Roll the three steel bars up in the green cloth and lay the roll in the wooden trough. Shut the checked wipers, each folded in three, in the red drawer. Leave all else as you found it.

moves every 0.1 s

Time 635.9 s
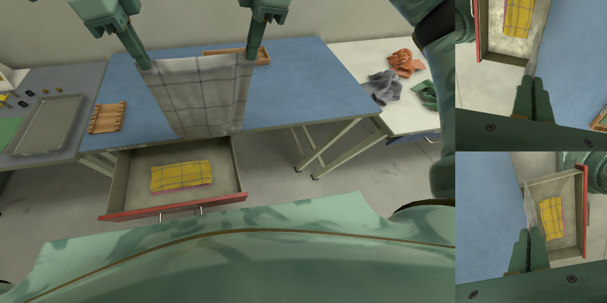C561 R513550339487599498514500401002e583523318 L457550330514599502486500599002e400491277

B499551500
B500549500
B500545500
B499539500
B499534500
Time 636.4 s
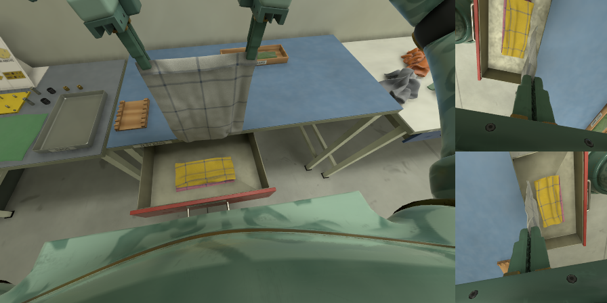C561 R513550339487599498514500401002e582523317 L457550330514599502486500599002e398491276

B500528500
B500521500
R501500500 B500515500
B500508500
hold
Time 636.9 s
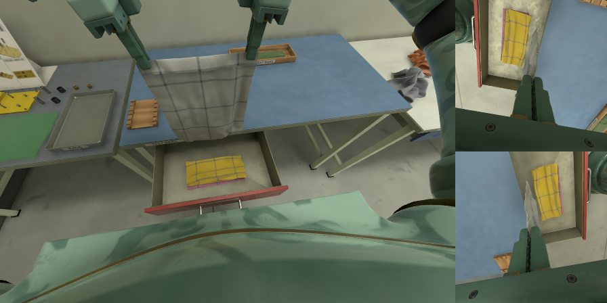C561 R513550338487599498514500401002e584523318 L457550330514599502486500599002e400491277

hold
hold
hold
hold
hold
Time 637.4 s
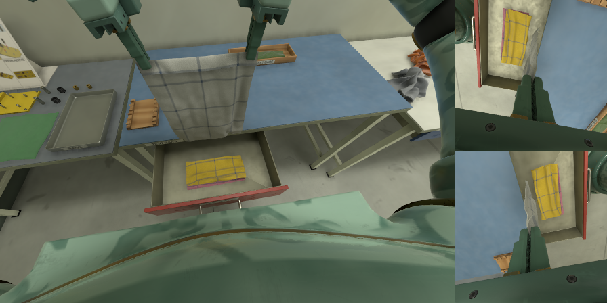C561 R513550338487599498514500401002e584523318 L457550330514599502486500599002e400491277

hold
hold
hold
hold
hold
